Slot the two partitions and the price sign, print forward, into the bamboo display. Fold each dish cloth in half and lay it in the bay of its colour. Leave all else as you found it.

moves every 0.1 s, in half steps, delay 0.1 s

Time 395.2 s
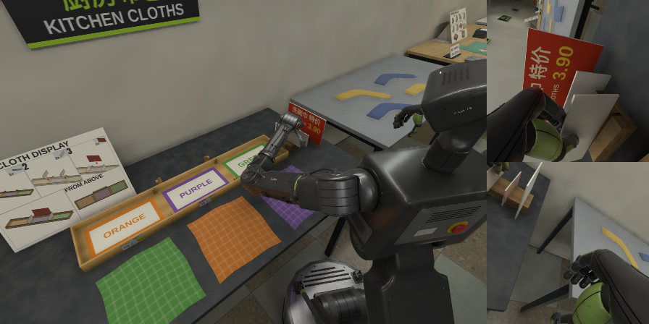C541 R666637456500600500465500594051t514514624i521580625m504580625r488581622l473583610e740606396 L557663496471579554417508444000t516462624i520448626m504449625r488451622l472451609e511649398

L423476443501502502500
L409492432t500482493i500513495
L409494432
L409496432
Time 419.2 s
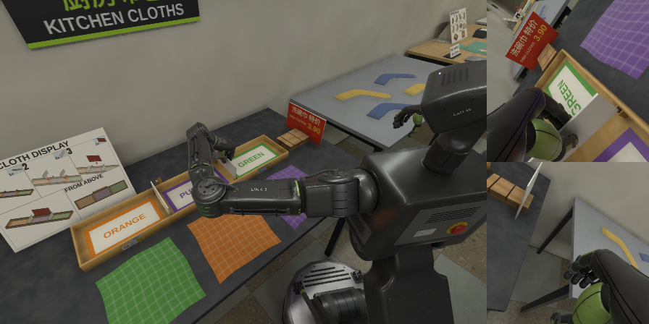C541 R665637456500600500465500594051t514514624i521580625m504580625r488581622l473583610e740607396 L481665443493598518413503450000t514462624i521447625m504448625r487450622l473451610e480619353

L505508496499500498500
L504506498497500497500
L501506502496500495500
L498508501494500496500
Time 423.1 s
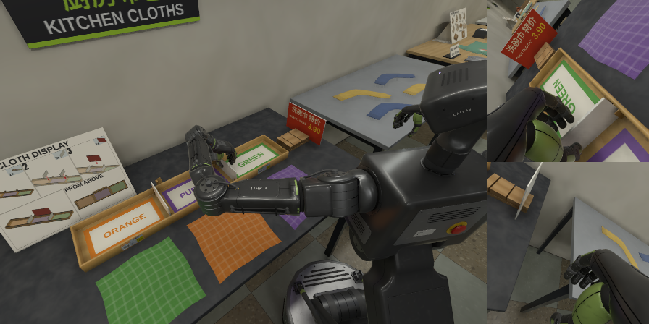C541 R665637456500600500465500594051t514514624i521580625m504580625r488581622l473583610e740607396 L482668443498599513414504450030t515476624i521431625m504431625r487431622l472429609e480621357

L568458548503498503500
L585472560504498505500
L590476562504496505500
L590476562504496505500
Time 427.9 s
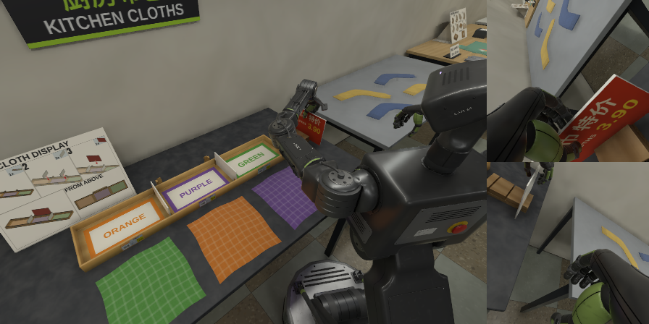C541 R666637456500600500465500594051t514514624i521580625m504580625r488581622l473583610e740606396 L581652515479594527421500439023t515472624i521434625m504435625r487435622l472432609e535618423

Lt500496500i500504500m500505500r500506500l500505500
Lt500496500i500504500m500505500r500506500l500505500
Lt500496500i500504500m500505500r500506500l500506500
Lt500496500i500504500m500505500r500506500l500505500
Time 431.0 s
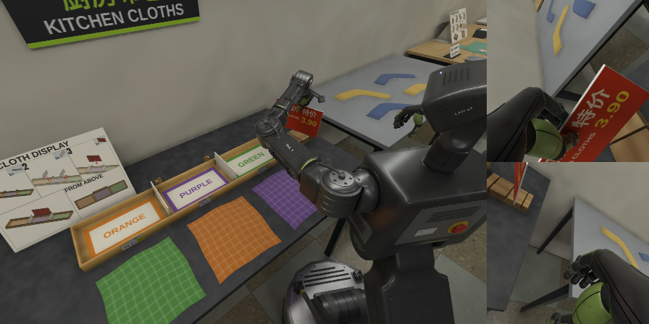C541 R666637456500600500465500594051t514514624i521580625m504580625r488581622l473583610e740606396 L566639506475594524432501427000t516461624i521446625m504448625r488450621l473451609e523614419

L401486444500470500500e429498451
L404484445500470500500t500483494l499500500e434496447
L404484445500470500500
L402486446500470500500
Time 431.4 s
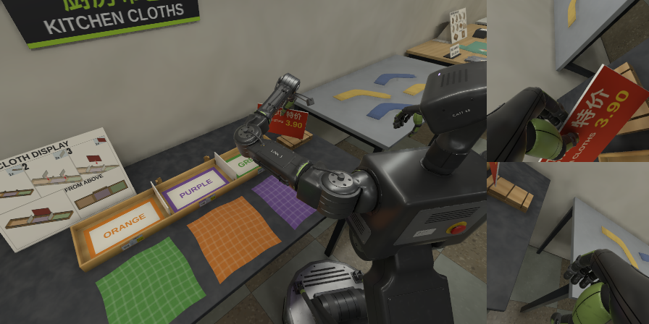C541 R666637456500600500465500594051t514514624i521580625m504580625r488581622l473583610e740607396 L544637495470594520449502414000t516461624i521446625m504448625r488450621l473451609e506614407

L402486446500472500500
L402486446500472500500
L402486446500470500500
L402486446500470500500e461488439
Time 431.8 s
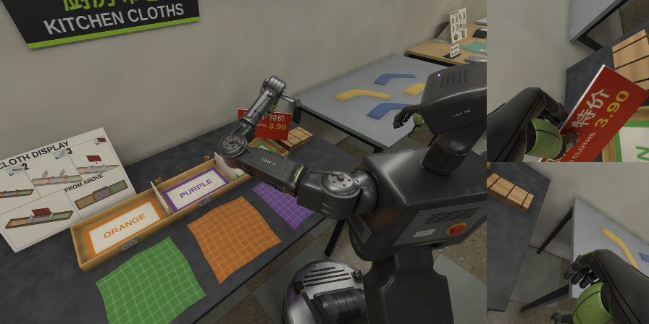C541 R666637456500600500465500594051t514514624i521580625m504580625r488581622l473583610e740607397 L523634483467594513469503405000t516461624i521446625m504448625r488450621l472451609e494613394

L402486446501470502500e467488438
L402484446501470502500
L404488445500472500500
L402486446500472500500
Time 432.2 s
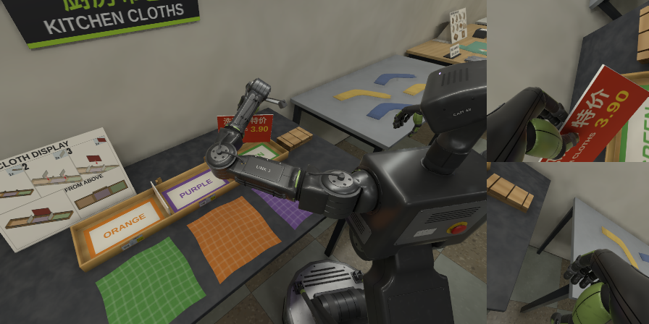C541 R665637456500600500465500594051t514514624i521580625m504580625r488581622l473583610e740607396 L502632472465593506492504400000t516461624i521446625m504448625r488450621l472451609e487612381

L405486447500470500500
L405484447500470500500
L404484445501472502500
L402484446501470502500
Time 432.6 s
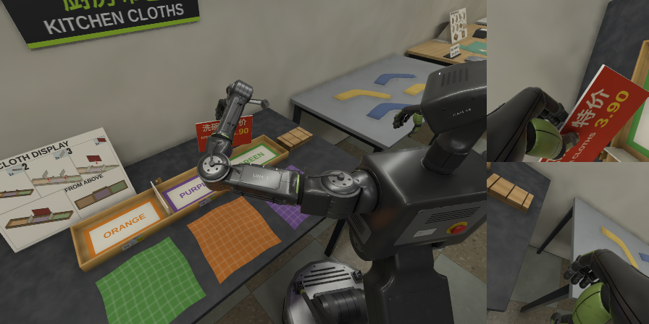C541 R665637456500600500465500594051t514514624i521580625m504580625r488581622l473583610e740607396 L481629460465594499513504401000t516461624i521446625m504448625r488450621l472451609e482611369

L402484446500470500500
L405484447500472500500t499484493i500511495
L404486445501472502500
L407488446503472501500
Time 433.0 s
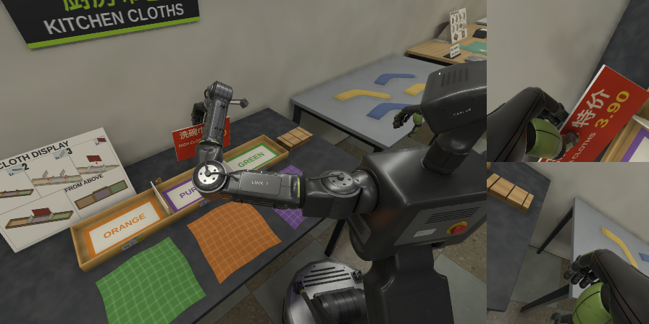C541 R665637456500600500465500594051t514514624i521580625m504580625r488581622l473583610e740607397 L459627448466594492534504406000t516461624i521446625m504448625r488450621l472451609e480611360

L411498451503472501500i499509496
L426512459501476502500
L458526476500486500500
L484530490
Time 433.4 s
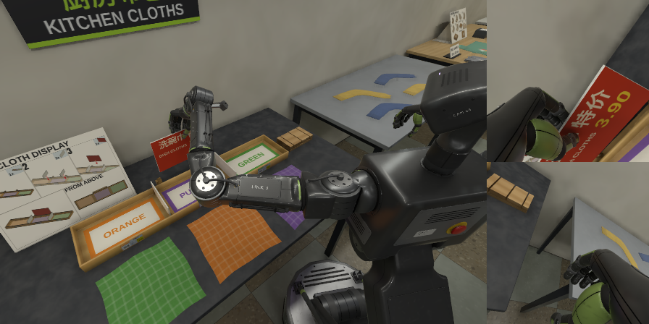C541 R665637456500600500465500594051t514514624i521580625m504580625r488581622l473583610e740607397 L441628439468594487551505414000t516461624i522446625m504448625r488450621l472451609e480611355

L499518498
L504504498499500503500
hold
hold
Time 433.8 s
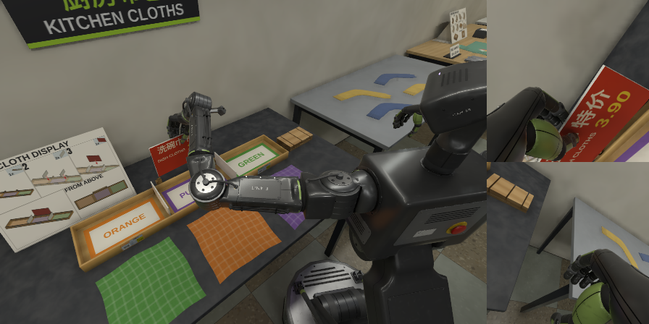C541 R665637456500600500465500594051t514514624i521580625m504580625r488581622l473583610e740607397 L440632438468594486552505415000t516461624i522446625m504448625r488450621l472451609e479611353

hold
hold
L504496500
hold
L504496500
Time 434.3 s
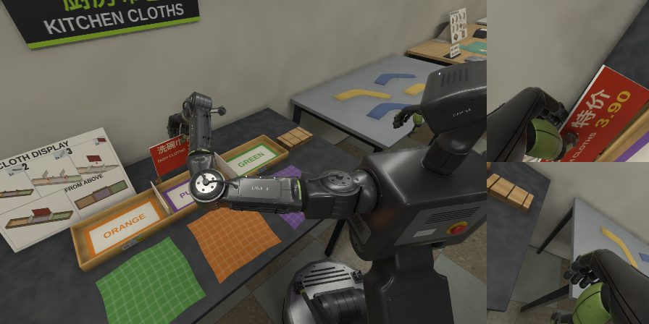C541 R665637456500600500465500594051t514514624i521580625m504580625r488581622l473583610e740607397 L441632438468594486552505415000t516461624i522446625m504448625r488450621l472451609e479611353

hold
hold
L501498502
L494500511496502502500e500494515
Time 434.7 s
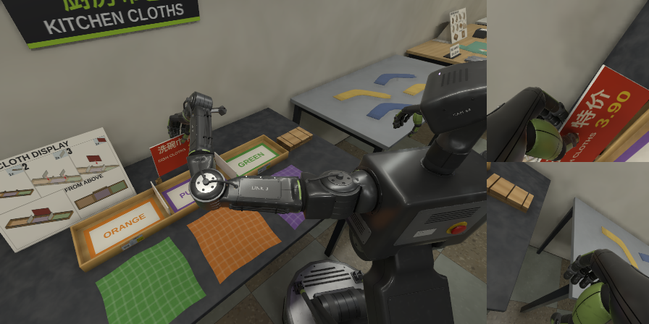C541 R665637456500600500465500594051t514514624i521580625m504580625r488581622l473583610e740607397 L441632438468594486552505415000t516461624i522446625m504448625r488450621l472451609e479611353

Re499494498 L488502521491504504500e504494531
L485508529487506506500
L485514529487506506500
L489518518493504503500
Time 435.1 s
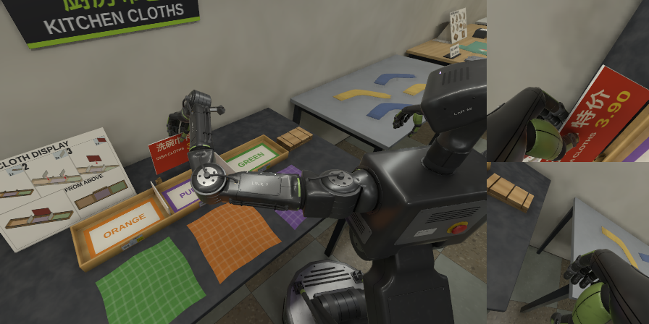C541 R665637456500600500465500594051t514514624i521580625m504580625r488581622l473583610e740606396 L438634442465592482550501413000t516461624i522446625m504448625r488450621l472451609e480611359

L496524506
L501524497
L503520497
L504520500
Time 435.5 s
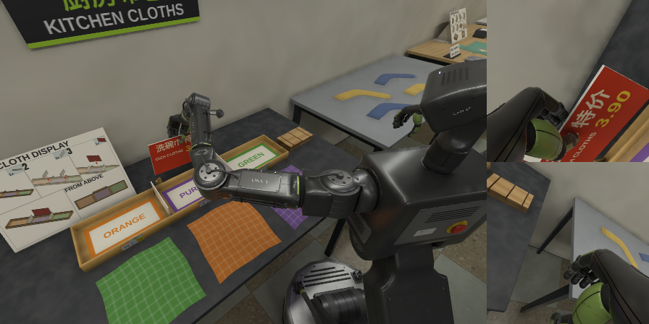C541 R665637456500600500465500594051t514514624i521580625m504580625r488581622l473583610e740606396 L437639445464591479548499412000t516461624i522446625m504448625r488450621l472451609e480612362

L505516502
L508508503
L508502503502500499500
L504502500503500497500
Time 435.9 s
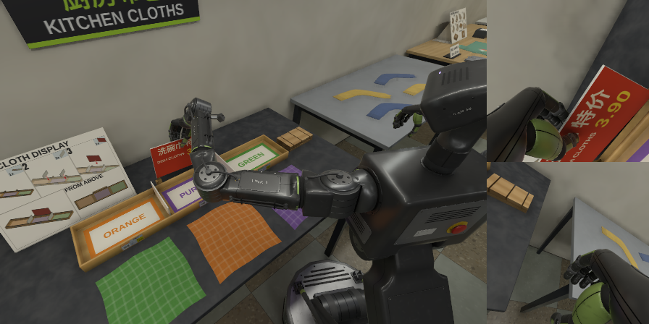C541 R665637456500600500465500594051t514514624i521580625m504580625r488581622l473583610e740606396 L437643446464591479548499412000t516461624i522446625m504448625r488450621l472451609e480613361

L500502496505500496500
L495504494506500493500
L495504494506500493500
L495508494504500494500
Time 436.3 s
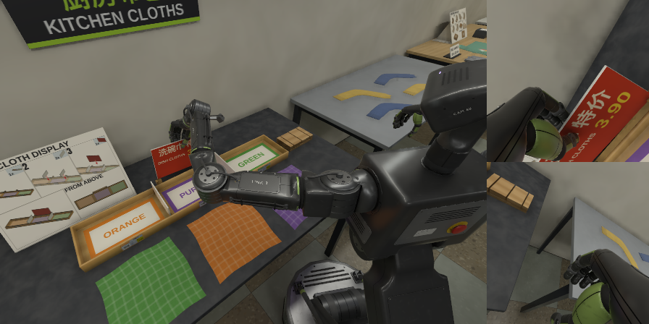C541 R665637456500600500465500594051t514514624i521580625m504580625r488581622l473583610e740606396 L437644446467593482548500412000t516461624i522446625m504448625r488450621l472451609e480613360

L495512494505500496500
L495518494503500497500
L497522495
L500524496502500499500
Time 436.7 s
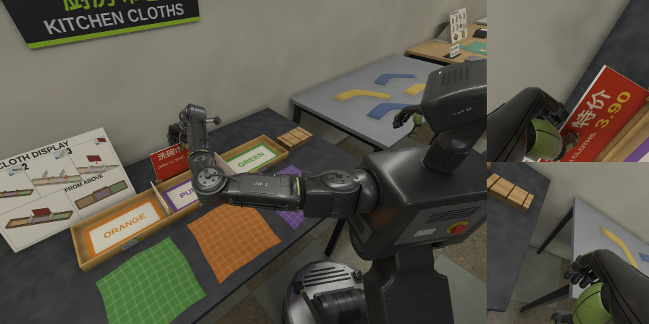C541 R665637456500600500465500594051t514514624i521580625m504580625r488581622l473583610e740606396 L436647445470594484548501412000t516461624i522446625m504448625r488450621l472451609e480614358

L501520497
L501516497
L502510499
hold
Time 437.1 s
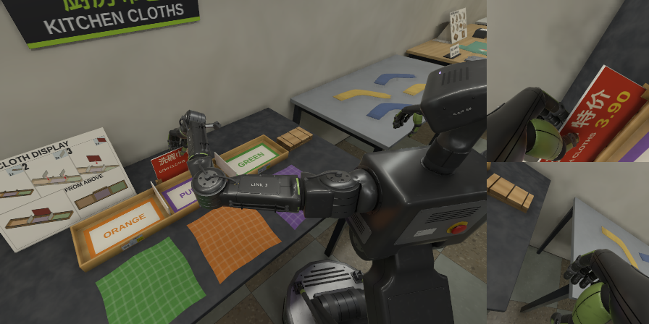C541 R665637456500600500465500594051t514514624i521580625m504580625r488581622l473583610e740606396 L435653444471594485548501412000t516461624i522446625m504448625r488450621l472451609e480615357

L502500499
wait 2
Rt501504500i500498500m500499500r500497500l500496500 Lt499492497i499505498m500503498
Rt501513498i500494499m500496499 Lt501500500i500501500m500501500r500501500
Rt501506500i500497500m500498500 Lt500502500i500498500m500498500r500498500l500498500
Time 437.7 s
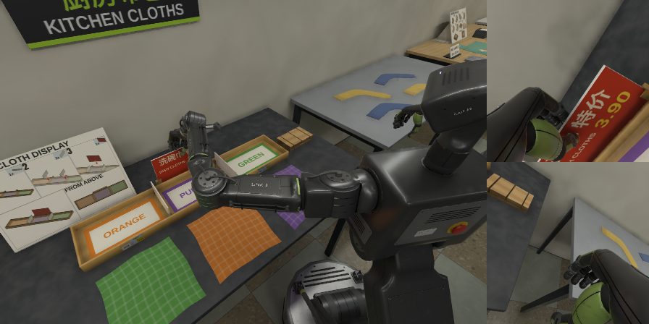C541 R665637456500600500465500594048t515516624i521579625m504580625r488579622l473581610e740606396 L435653444471594485548501412000t516462624i521446625m504448625r488450621l472451609e480615357

Rt501514498i500492499m500495499 Lt500504500i501495500m500495500r500495500l499495500
Rt500494501i500501501m500500501 Lt500510500i500489500m500491499r500488500l499487501
L502498499t499521500i500477500m500479500r500477501l499477501
Lt499517500i499482500m500483500r500481500l500478500
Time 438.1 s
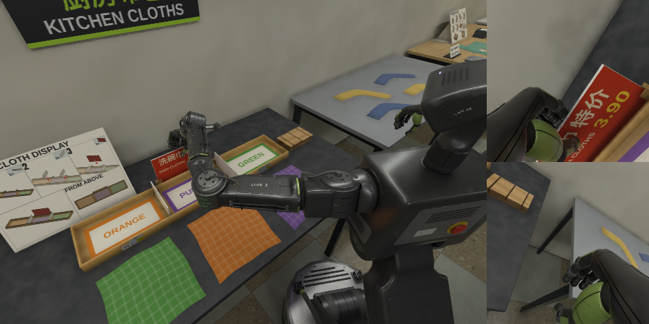C541 R665637456500600500465500594037t516523624i521575625m504577625r488578622l473579610e740606396 L435654444471594485548501412015t516469624i522438625m504441625r488442621l471441610e480615357

Lm500485500r500489500
Lt500503500r500493500l501492499
Ll501496500
hold
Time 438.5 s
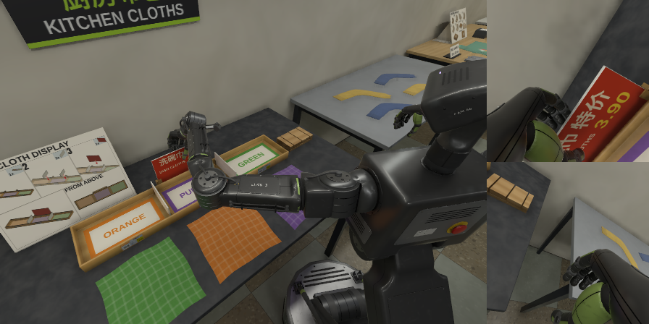C541 R665637456500600500465500594045t515517624i521577626m504577626r488578622l473579610e740606396 L435654444471594485548501412045t515484624i521423625m504423625r488424622l472422609e480615357

hold
hold
hold
R497502499 L502486499
R491506500 L502466499
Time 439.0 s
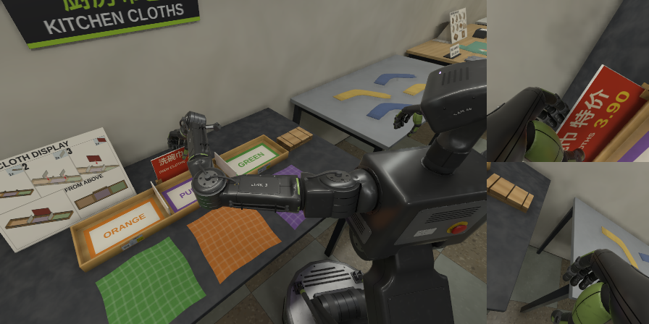C541 R665637456500600500465500594045t515517624i521577626m504577626r488578622l473579610e740606396 L435654444471594485548501412046t515484624i521423625m504422625r488422622l473420609e480615357

R484510503 L502442499
R476514505 L502420499
R468520506 L522418499499502498500
R460524505 L556440496501506497500
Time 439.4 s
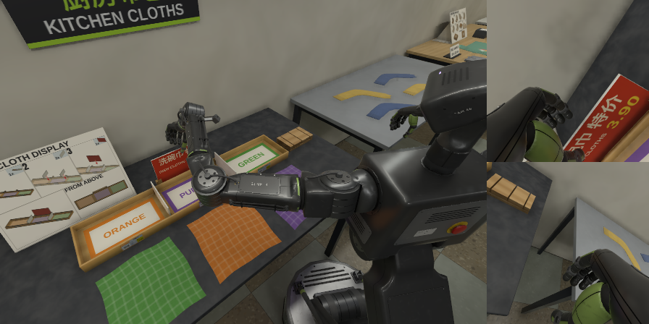C541 R661639457500600500465500594045t515517624i521577626m504577626r488578622l473579610e738606400 L435642444471595485548501412046t515484624i521423625m504422625r488422622l473420609e480613359

R460526503 L584470496500510496500
R464524499500500500500 L601500495501510493500
R467520500 L608518496501512493500
R467520500 L610524495501512493500
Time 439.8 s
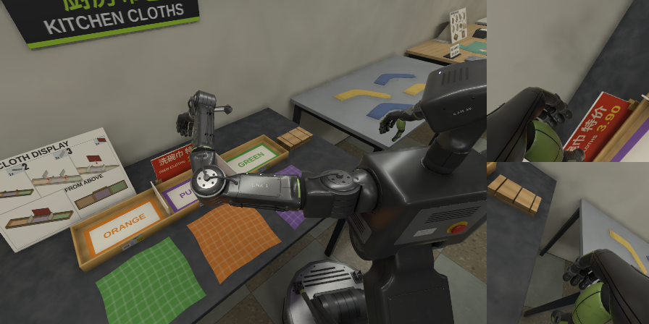C541 R653645458500600500465500594045t515517624i521577626m504577626r488578622l473579610e734606408 L451635444473595488543500410046t515484624i521423625m504422625r488422622l473420609e480612356

R469520499 L612524494500512491500
R470520496 L612524494500512491500
R470520496 L610522495502512490500e498498496
R470520496 L613524496502512490500e498498505
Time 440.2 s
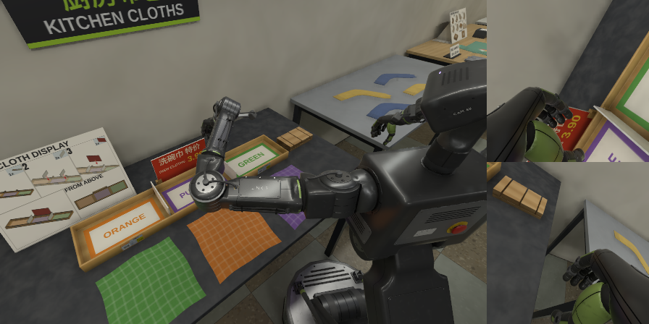C541 R645650458500600500465500594045t515517624i521577626m504577626r488578622l473579610e729607415 L475641443477597491534499406046t515484624i521423625m504422625r488422622l473420609e479613352

R471518496 L613522496502512490500e500500513
R472518493 L610522495500512491500
R472518493 L608522496501512493500
R472520491 L611524497501512493500
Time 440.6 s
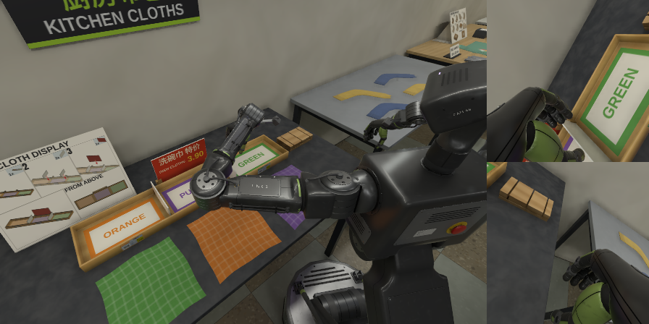C541 R639654457500600500465500594045t515517624i521577626m504577626r488578622l473579610e724608421 L499646443482598494525499403046t515484624i521423625m504422625r488422622l473420609e480613355

R473518490500500500500 L610524495500512491500
R475518489 L608522496502512490500
R474518488 L610522495503512492500
R474516488 L610522495501512493500e516514563
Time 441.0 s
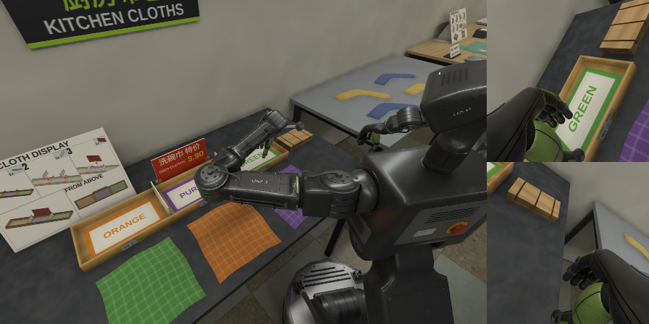C541 R632659456500600500465500594045t515517624i521577626m504577626r488578622l473579610e719610426 L523652442487599496516499401046t515484624i521423625m504422625r488422622l473420609e481616364

R476516487 L610522495500512491500
R478516486 L608522496501512493500
R479516483 L610524495501512493500
R478516481 L612522494503512492500
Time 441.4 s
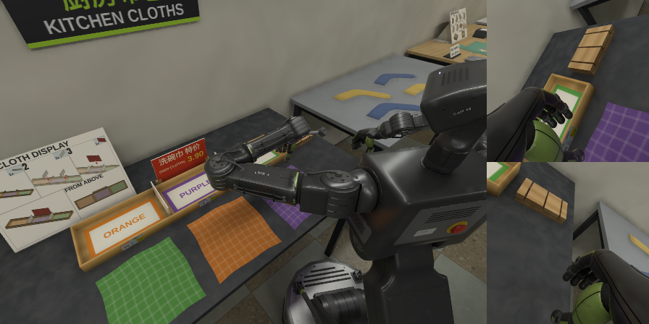C541 R627663453500600500465500594045t515517624i521577626m504577626r488578622l473579610e713612430 L546657442492600498507499400046t515484624i521423625m504422625r488422622l473420609e486620379

R478516481 L610522495502512490500e551528576
R476516482 L608522496500512491500e557526575
R480512485 L587526497502508495500e549526559
R485510487 L556534496503506497500
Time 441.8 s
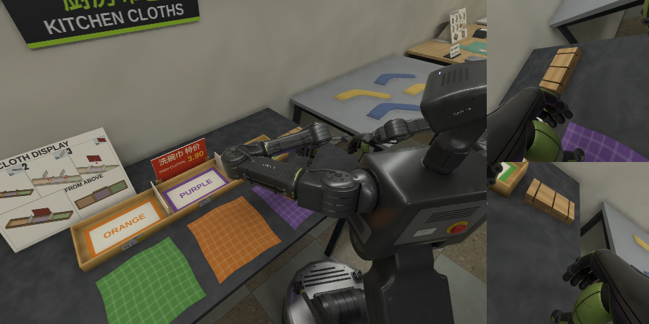C541 R622667450500600500465500594045t515517624i521577626m504577626r488578622l473579610e708615433 L570663441498600500498499400046t515484624i521423625m504422625r488422622l473420609e497626396

R491506491 L524528495501504497500
L507512497
R498498496
hold
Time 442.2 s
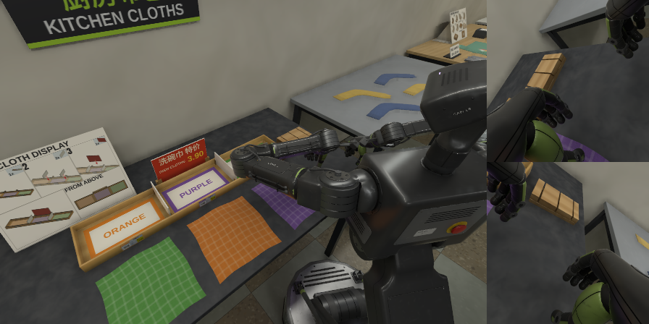C541 R620668448500600500465500594045t515517624i521577626m504577626r488578622l473579610e705616435 L578668441500600500495500400046t515484624i521423625m504422625r488422622l473420609e502630400

hold
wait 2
R502498499 L499498498
R504498498
L499500498
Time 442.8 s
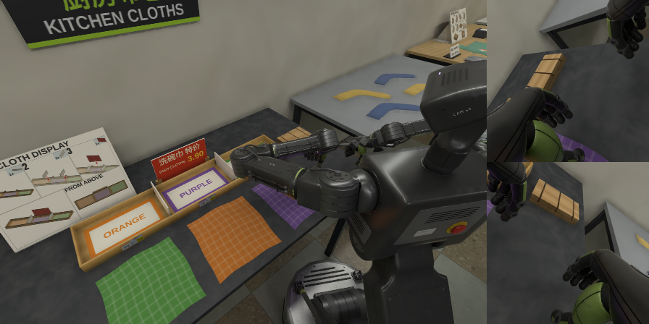C541 R620668448500600500465500594045t515517624i521577626m504577626r488578622l473579610e705616435 L578668441500600500495500400046t515484624i521423625m504422625r488422622l473420609e502630400

hold
L499498498
B500500501
B499501508
B498502521
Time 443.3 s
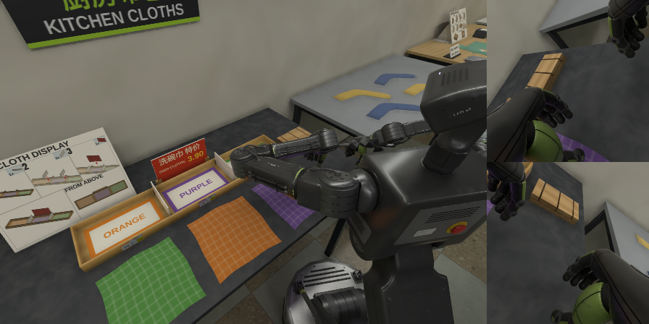C541 R620668448500600500465500594045t515517624i521577626m504577626r488578622l473579610e705616435 L578668441500600500495500400046t515484624i521423625m504422625r488422622l473420609e502630400

B497503537
L498498496 B495503550
B494504560
B494505568
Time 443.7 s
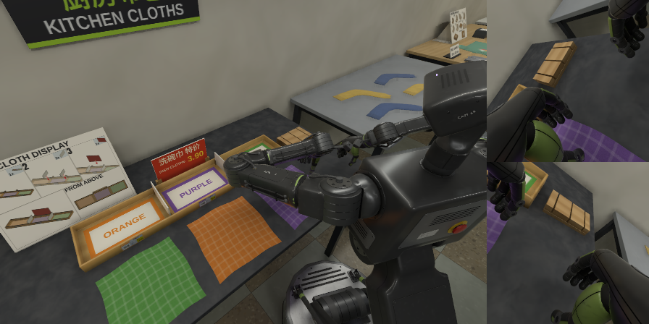C541 R609668447500600500456500590045t515517624i521577626m504577626r488578622l473579610e695616442 L568668435500600500505500400046t515484624i521423625m504422625r488422622l473420609e496630387

B494505572
B493505571
B493505568
B494505560
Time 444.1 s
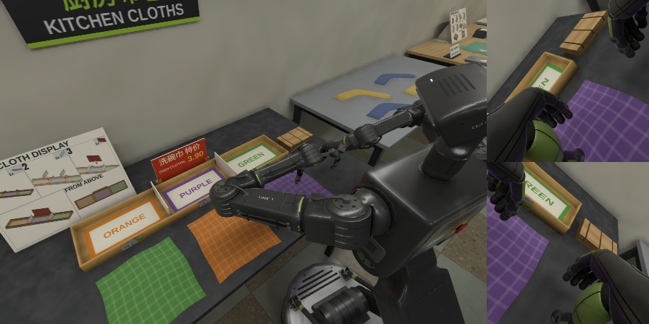C541 R587668440500600500438500578045t515517624i521577626m504577626r488578622l473579610e672616453 L549669420500600500526500403046t515484624i521423625m504422625r488422622l473420609e489630358

B496504550
B497503538
B498501523
hold
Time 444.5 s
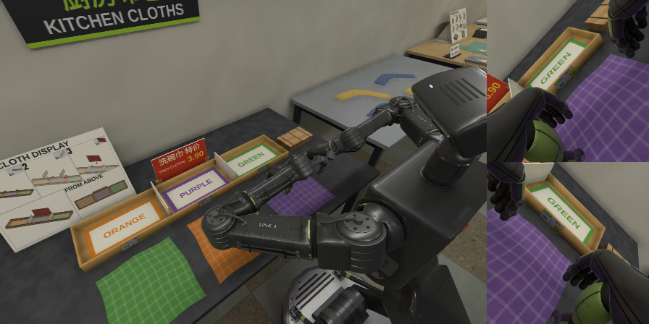C541 R571668432500600500427500568045t515517624i521577626m504577626r488578622l473579610e654616459 L537668406500600500541500409046t515484624i521423625m504422625r488422622l473420609e487630336

R503498501500500500500
R502498499
hold
hold
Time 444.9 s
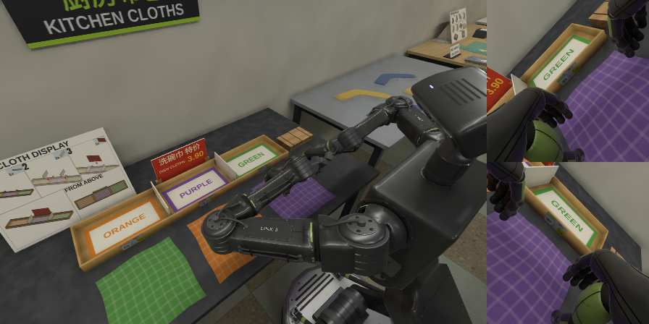C541 R570668432500600500426500567045t515517624i521577626m504577626r488578622l473579610e652616459 L536668406500600500542500409046t515484624i521423625m504422625r488422622l473420609e488630334

hold
hold
R500516496 L500516496
R497536495501498502500 L499536494
